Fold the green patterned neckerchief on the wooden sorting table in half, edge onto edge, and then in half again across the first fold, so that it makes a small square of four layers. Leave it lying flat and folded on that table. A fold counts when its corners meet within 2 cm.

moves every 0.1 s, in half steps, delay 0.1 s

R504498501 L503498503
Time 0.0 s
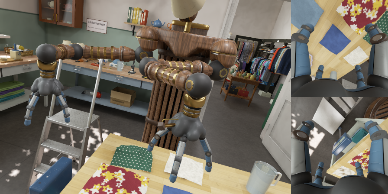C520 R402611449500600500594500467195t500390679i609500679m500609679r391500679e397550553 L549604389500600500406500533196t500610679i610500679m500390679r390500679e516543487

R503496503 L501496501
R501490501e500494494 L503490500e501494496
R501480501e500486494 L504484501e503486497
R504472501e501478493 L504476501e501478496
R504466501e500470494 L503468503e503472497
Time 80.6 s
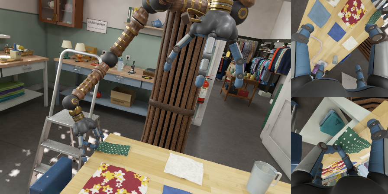C520 R456665469554584490582445484000t500492674i615500677m500506673r385500677e453556562 L549524389500600500406500533196t500610679i610500679m500390679r390500679e516463487

hold
hold
R503492503t500508494i503500499m500486489r497500499
R503486503t500490501i514500492m500506499r487500493
R503488503t500473505i521500487m500525504r475500485
R501492501t500468505i524500484m500531506
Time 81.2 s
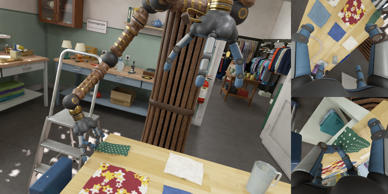C520 R456664469554584490582445484001t500487674i623500673m500508672r378500673e453556563 L549524389500600500406500533196t500610679i610500679m500390679r390500679e516463487

R497494503t500474504i518500487m500534507r485500489
R493494504t500486501i511500492r490500492
R489496506m500511501
R487496507t500498500
R491496508
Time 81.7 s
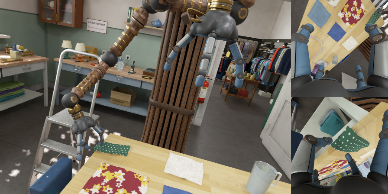C520 R454663470554584489582445484070t500455679i646500658m500544679r354500658e452555563 L549524389500600500406500533196t500610679i610500679m500390679r390500679e516463487

R496496510
R503500511497498500500
R510504513496496499500
R515508513496494499500
R515510513496494499500
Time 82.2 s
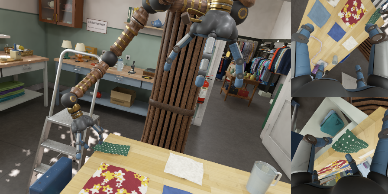C520 R454664472555583489582444487070t500455679i646500658m500545679r354500657e453556565 L549524389500600500406500533196t500610679i610500679m500390679r390500679e516463487

R515510516496496499500
R515510516496496499500
R515510516496496499500
R514510517494496500500
R514508517494496500500
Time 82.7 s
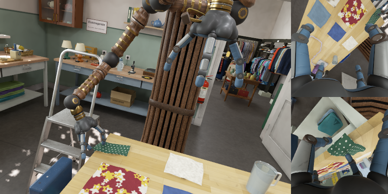C520 R458667476556582488582443493070t500455679i646500658m500545679r354500657e456557568 L549524389500600500406500533196t500610679i610500679m500390679r390500679e516463487

R517508514496496499500
R520506511496494499500
R523506509496494499500
R516502504
hold
